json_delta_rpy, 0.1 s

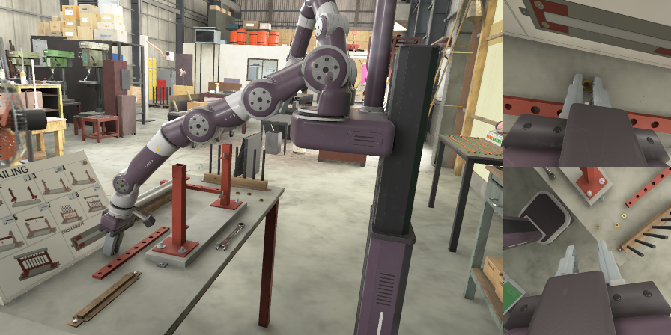R 296 -407 397, 18 29 -94, 85 -53 0, 32. L 618 249 16, 28 0 -96, -2 -100 0, 16. Base. Camera -32 1077 527, 27 -93 -24, -96 -29 5

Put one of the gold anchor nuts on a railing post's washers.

{"left": {"position": {"x": -0.1, "y": 0.3, "z": -0.1}, "rotation": {"roll": 0.1, "pitch": 0.1, "yaw": 0.0}, "grip": 0.00}}
